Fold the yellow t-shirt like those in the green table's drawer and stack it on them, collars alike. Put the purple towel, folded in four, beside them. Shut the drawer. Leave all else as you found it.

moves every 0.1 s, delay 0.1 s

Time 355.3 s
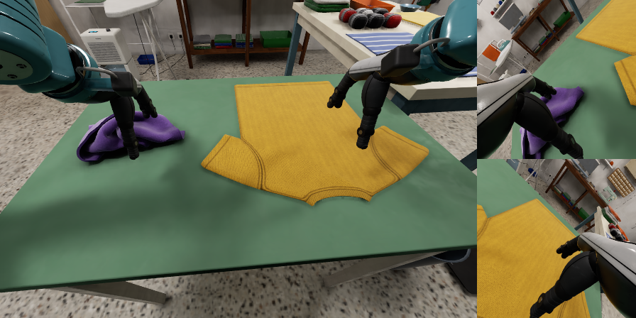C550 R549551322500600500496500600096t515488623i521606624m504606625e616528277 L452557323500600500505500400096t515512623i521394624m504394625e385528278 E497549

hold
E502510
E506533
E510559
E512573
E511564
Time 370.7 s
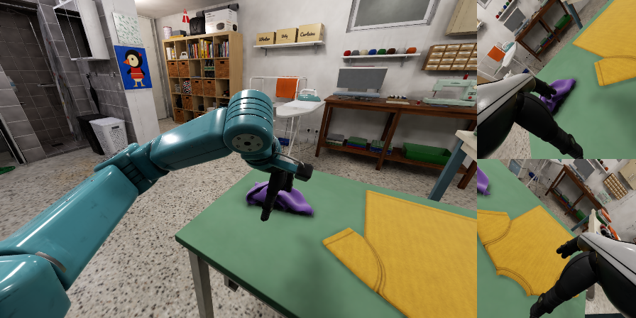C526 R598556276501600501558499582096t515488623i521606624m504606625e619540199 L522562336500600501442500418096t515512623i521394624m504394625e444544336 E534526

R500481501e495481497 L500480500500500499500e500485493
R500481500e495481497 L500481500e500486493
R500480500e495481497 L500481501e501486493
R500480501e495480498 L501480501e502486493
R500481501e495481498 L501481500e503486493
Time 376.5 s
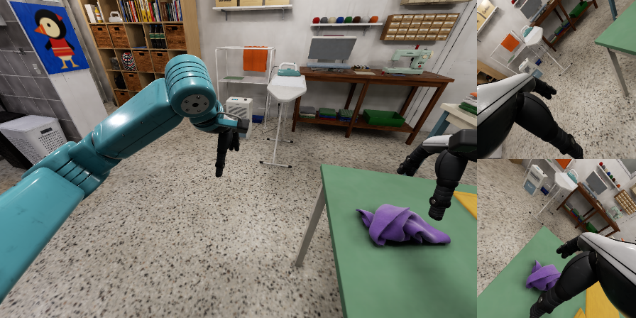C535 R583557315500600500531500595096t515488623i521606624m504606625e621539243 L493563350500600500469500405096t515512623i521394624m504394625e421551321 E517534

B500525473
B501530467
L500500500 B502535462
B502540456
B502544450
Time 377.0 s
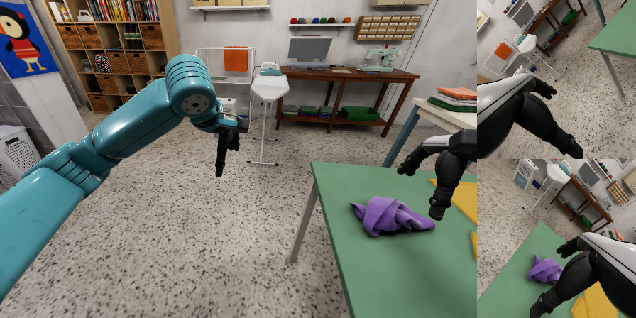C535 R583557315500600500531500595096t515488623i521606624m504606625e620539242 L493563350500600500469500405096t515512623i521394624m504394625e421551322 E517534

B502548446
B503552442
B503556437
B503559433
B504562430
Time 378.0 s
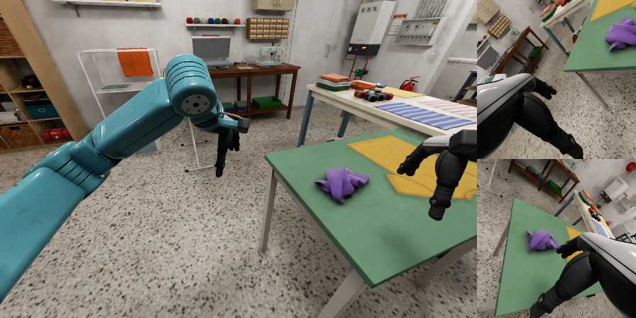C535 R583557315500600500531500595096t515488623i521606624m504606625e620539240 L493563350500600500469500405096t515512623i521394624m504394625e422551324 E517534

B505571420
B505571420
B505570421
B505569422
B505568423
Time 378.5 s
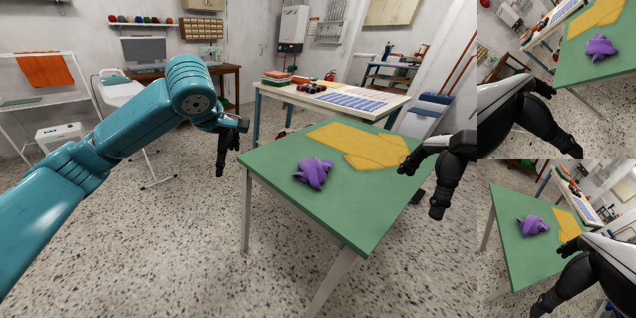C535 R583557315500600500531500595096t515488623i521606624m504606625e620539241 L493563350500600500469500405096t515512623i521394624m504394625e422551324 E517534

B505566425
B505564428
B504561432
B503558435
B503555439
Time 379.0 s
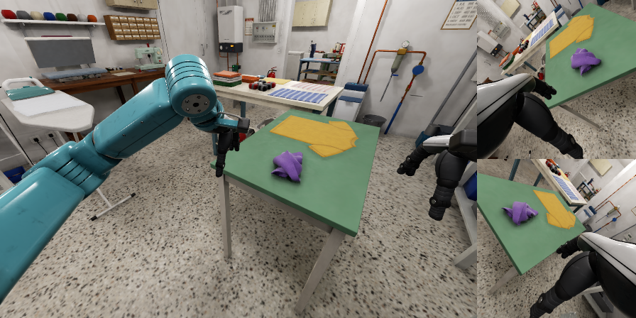C535 R583557315500600500531500595096t515488623i521606624m504606625e620539241 L493563350500600500469500405096t515512623i521394624m504394625e422551323 E517534

B503551443
B502546447
B502542452
B501537458
B501532464
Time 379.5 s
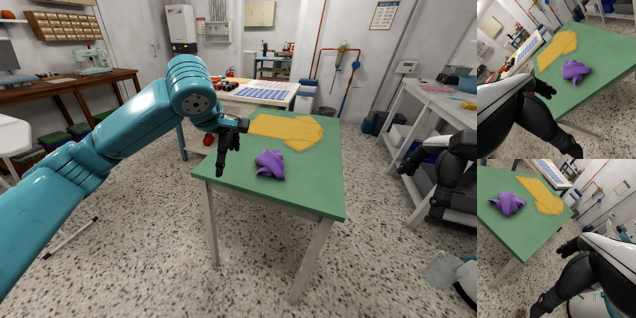C535 R583557315500600500531500595096t515488623i521606624m504606625e621539242 L493563350500600500469500405096t515512623i521394624m504394625e422551322 E517534

B501527470
B500522476
B500516482
B500511488
B500505494
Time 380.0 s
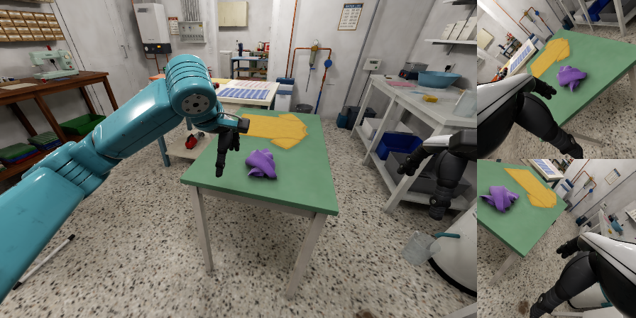C535 R583557315500600500531500595096t515488623i521606624m504606625e622539243 L493563350500600500469500405096t515512623i521394624m504394625e422551321 E517534

hold
hold
hold
hold
E504500
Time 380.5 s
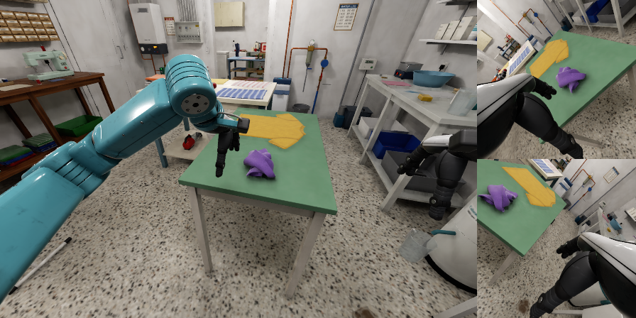C535 R583557315500600500531500595096t515488623i521606624m504606625e622539243 L493563350500600500469500405096t515512623i521394624m504394625e422551320 E517534

E521500
E550500
E584500
E612500
E630500
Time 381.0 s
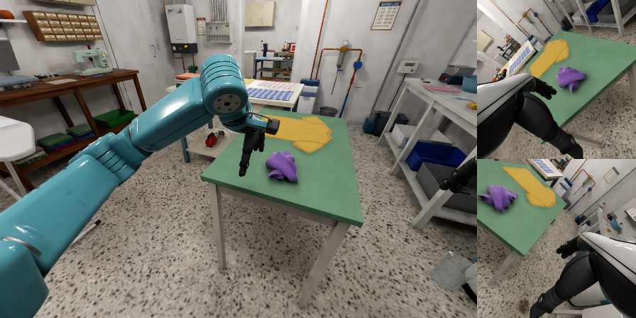C535 R601557291500600500553500585096t515488623i521606624m504606625e621539213 L522563347500600500447500415096t515512623i521394624m504394625e446551336 E531534

E634500
E625500
E603500
E570500
hold
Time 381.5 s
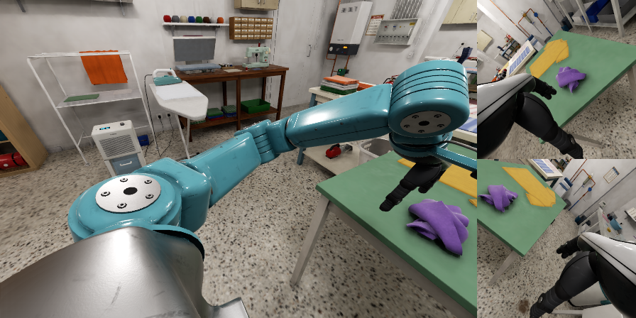C535 R616557214500600500594500533096t515488623i521606624m504606625e583539140 L588563307500600500406500467096t515512623i521394624m504394625e522551346 E570534

hold
hold
hold
hold
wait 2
E493501
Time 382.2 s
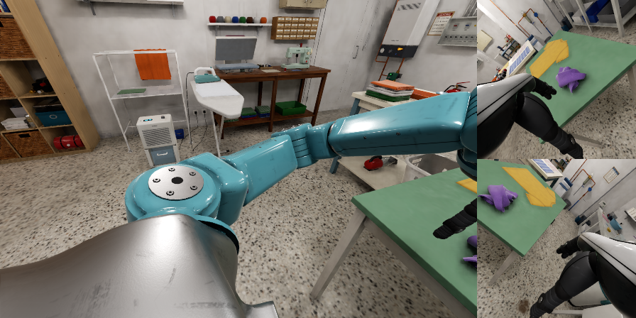C535 R614557204500600500597500525096t515488623i521606624m504606625e575539133 L595563299500600500403500475096t515512623i521394624m504394625e532551343 E575534

E474504
E444508
E412513
E384518
E364521
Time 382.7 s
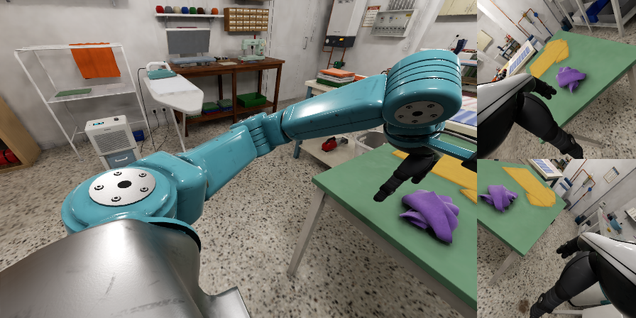C538 R617556245500600500583500556096t515488623i521606624m504606625e603538165 L567562328500600500417500444096t515512623i521394624m504394625e493550349 E555537

E354523
E353522
E363521
E383518
E412514
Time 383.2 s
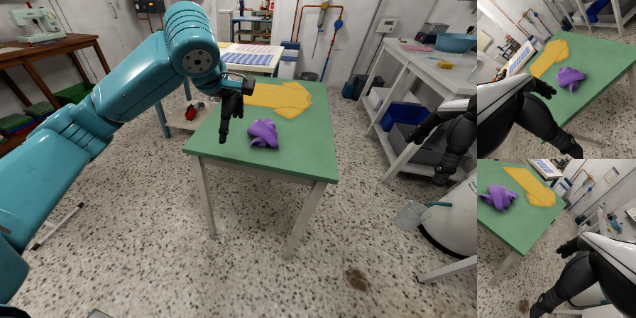C545 R574554326500600500520500598096t515488623i521606624m504606625e620536259 L480560350500600500480500402096t515512623i521394624m504394625e412548313 E511544

E446508
hold
hold
hold
hold
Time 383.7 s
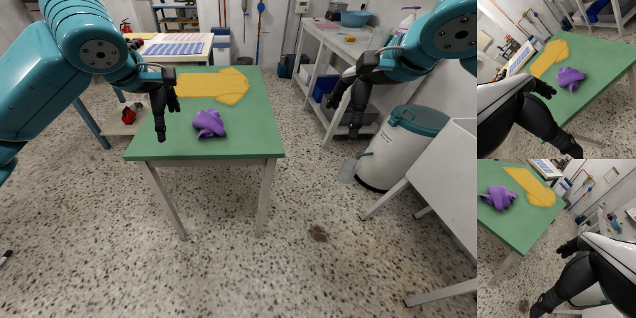C546 R555554338500600500502500600096t515488623i521606624m504606625e613536282 L458559345500600500499500400096t515512623i521394624m504394625e399547296 E500546

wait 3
B500504500
B500514500
B500526500
B500537500
B500546501
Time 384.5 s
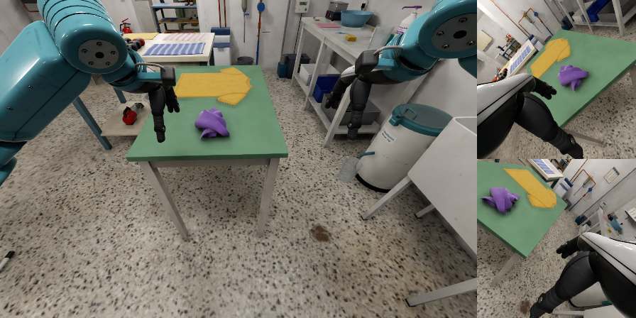C546 R555554338500600500502500600096t515488623i521606624m504606625e610536282 L458559345500600500499500400096t515512623i521394624m504394625e396547296 E500546

B500553501
B500559500
B500562500
B500563500
B500562500
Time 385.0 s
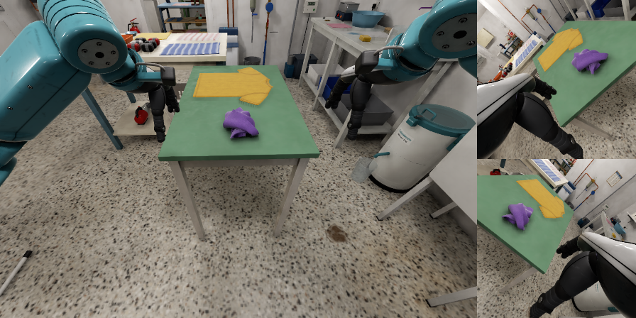C546 R555554338500600500502500600096t515488623i521606624m504606625e610536282 L458559345500600500499500400096t515512623i521394624m504394625e395547296 E500546

B500559501
B500554501
B500547500
B500538500
B500528500
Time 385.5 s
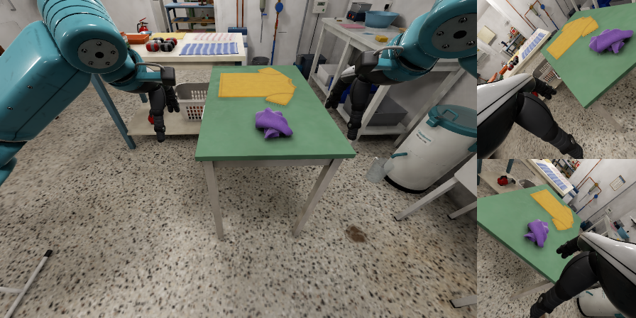C546 R555553338500600500502500600096t515488623i521606624m504606625e612536282 L458559345500600500499500400096t515512623i521394624m504394625e397547296 E500546

B500517500
hold
B500503497
B500507492
B500514486
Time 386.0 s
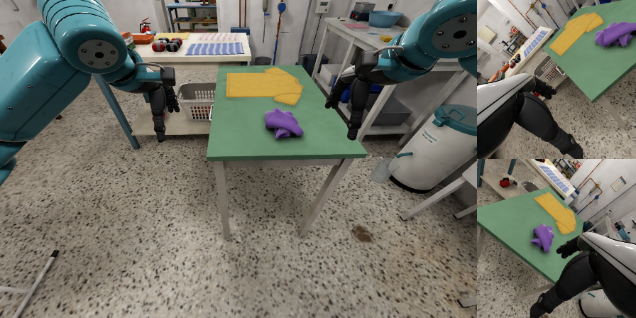C546 R555554338500600500502500600096t515488623i521606624m504606625e612536281 L458559345500600500499500400096t515512623i521394624m504394625e398547297 E500546

B500520480
B501525475
B501530470
B501535465
B501540461
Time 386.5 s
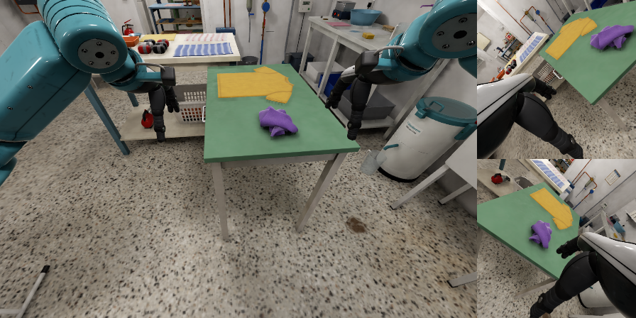C546 R555554338500600500502500600096t515488623i521606624m504606625e612536280 L458559345500600500499500400096t515512623i521394624m504394625e398547297 E500546

B502544456
B502548451
B502552448
B503556444
B503559441
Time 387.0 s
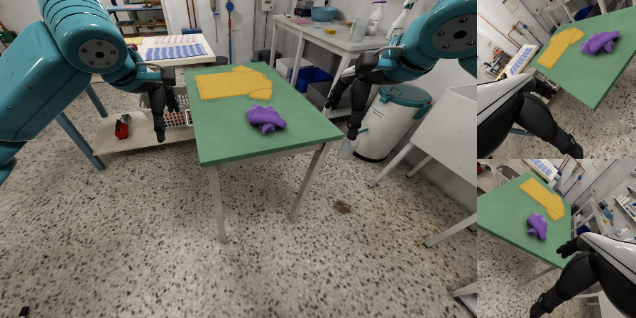C546 R555554338500600500502500600096t515488623i521606624m504606625e611536279 L458559345500600500499500400096t515512623i521394624m504394625e397547299 E500546

B504562438
B504564435
B504566432
B504568431
B505570430
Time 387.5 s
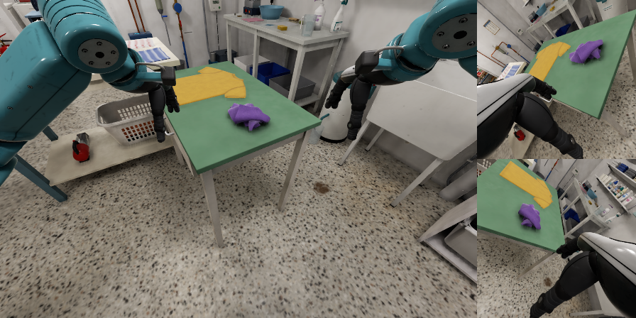C546 R555554338500600500502500600096t515488623i521606624m504606625e611536279 L458559345500600500499500400096t515512623i521394624m504394625e397547299 E500546

B505571429
B505571428
B505571427
B505571428
B504571429
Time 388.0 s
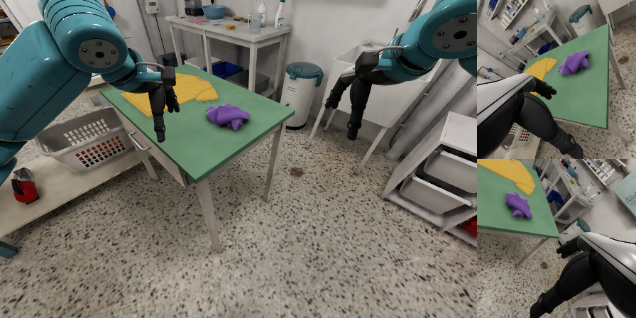C546 R555554338500600500502500600096t515488623i521606624m504606625e611536279 L458559345500600500499500400096t515512623i521394624m504394625e397547299 E500546

B504570430
B504568431
B504566433
B504563435
B504561438
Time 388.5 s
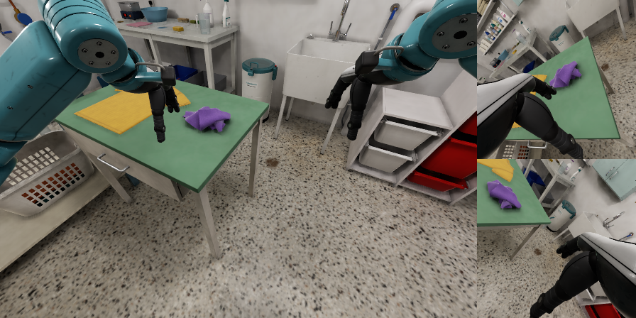C546 R555554338500600500502500600096t515488623i521606624m504606625e612536279 L458559345500600500499500400096t515512623i521394624m504394625e398547299 E500546

B503558441
B503555445
B503551449
B502547452
B501543456
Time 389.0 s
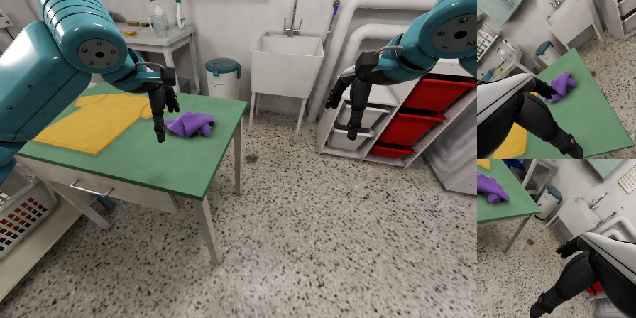C546 R555554338500600500502500600096t515488623i521606624m504606625e612536280 L458559345500600500499500400096t515512623i521394624m504394625e398547298 E500546

B501538461
B501533467
B501529472
B501524476
B500518481
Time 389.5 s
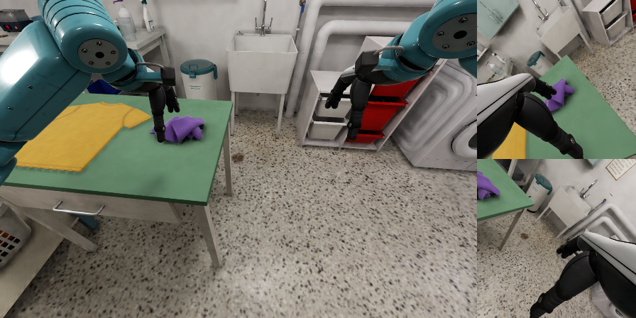C546 R555554338500600500502500600096t515488623i521606624m504606625e613536281 L458559345500600500499500400096t515512623i521394624m504394625e399547297 E500546

B500513487
B500507493
B500503497
B498505500
B495510500
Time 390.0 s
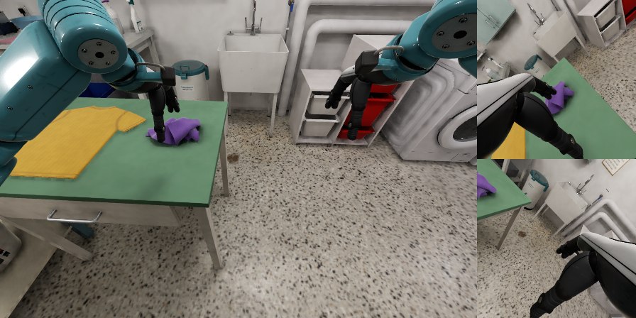C546 R555554338500600500502500600096t515488623i521606624m504606625e612536282 L458559345500600500499500400096t515512623i521394624m504394625e398547296 E500546

B492517500
B490525500
B487531500
B485536501
B482541501
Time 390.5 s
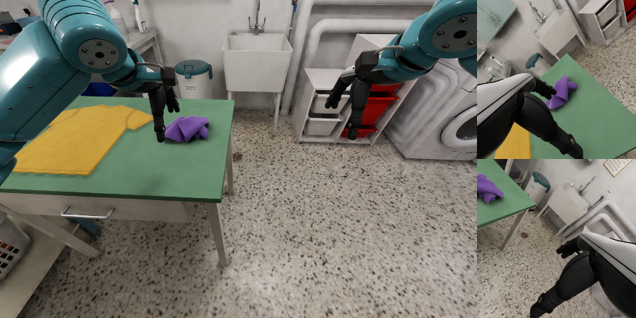C546 R555554338500600500502500600096t515488623i521606624m504606625e611536281 L458559345500600500499500400096t515512623i521394624m504394625e396547295 E500546

B480546500
B478551500
B477554500
B476557501
B475560501
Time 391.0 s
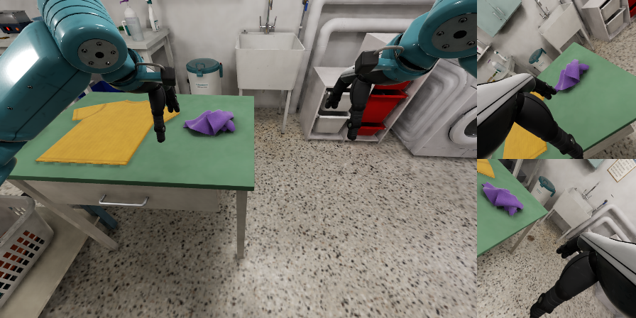C546 R555554338500600500502500600096t515488623i521606624m504606625e610536281 L458559345500600500499500400096t515512623i521394624m504394625e395547295 E500546

B473562501
B473563500
B473564500
B473564501
B473563501
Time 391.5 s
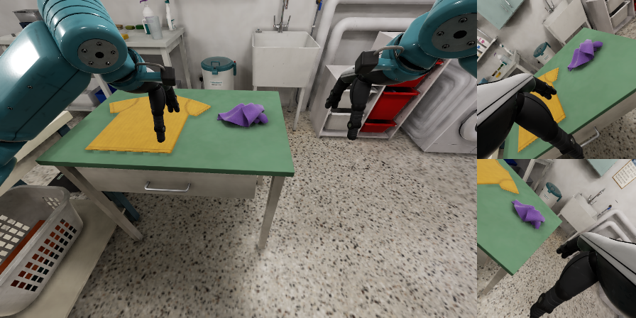C546 R555554338500600500502500600096t515488623i521606624m504606625e609536280 L458559345500600500499500400096t515512623i521394624m504394625e395547294 E500546

B473561500
B474559500
B476557501
B478553501
B479549500
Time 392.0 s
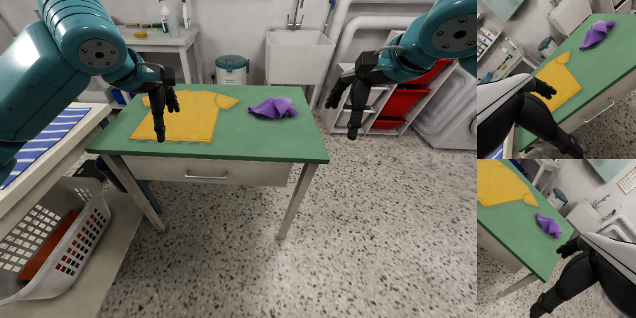C546 R555554338500600500502500600096t515488623i521606624m504606625e610536281 L458559345500600500499500400096t515512623i521394624m504394625e396547295 E500546

B481544500
B483539500
B485534501
B488528501
B491522500
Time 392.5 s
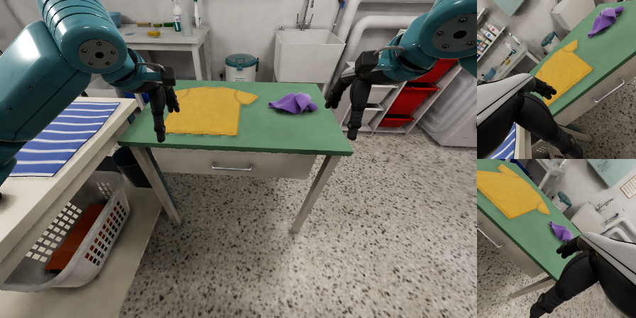C546 R555554338500600500502500600096t515488623i521606624m504606625e612536281 L458559345500600500499500400096t515512623i521394624m504394625e398547296 E500546

B494516500
B496509500
hold
hold
hold
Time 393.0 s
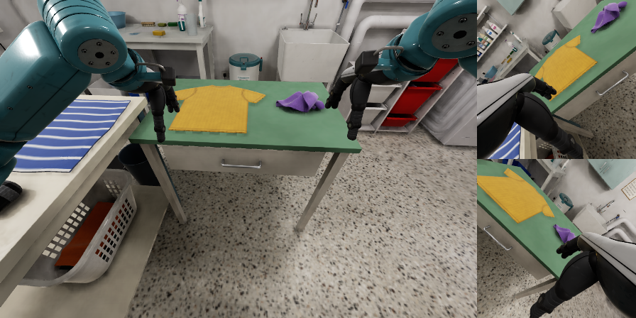C546 R555554338500600500502500600096t515488623i521606624m504606625e613536282 L458559345500600500499500400096t515512623i521394624m504394625e399547296 E500546

hold
hold
hold
hold
B501498499
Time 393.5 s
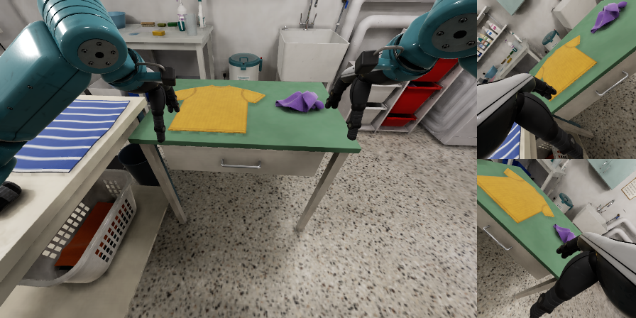C546 R555554338500600500502500600096t515488623i521606624m504606625e613536282 L458559345500600500499500400096t515512623i521394624m504394625e399547296 E500546

B507490492
B514479483
B518472478
B516475480
B509487489
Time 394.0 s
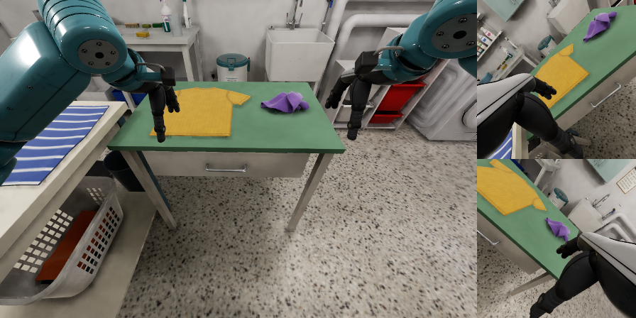C546 R555554338500600500502500600096t515488623i521606624m504606625e612536281 L458559345499600500499500400096t515512623i521394624m504394625e398547296 E500546

hold
hold
hold
hold
hold
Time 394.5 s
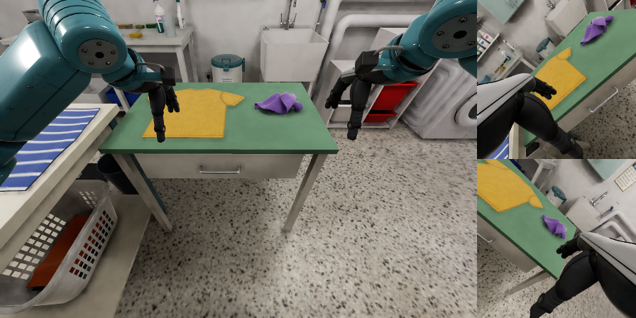C546 R555554338500600500502500600096t515488623i521606624m504606625e613536282 L458559345500600500499500400096t515512623i521394624m504394625e399547296 E500546

hold
hold
hold
L501509499504500500500t500496501i500504501m500504500e493501495
L502518498508500500500t500490501i500510501m500510500e487504491
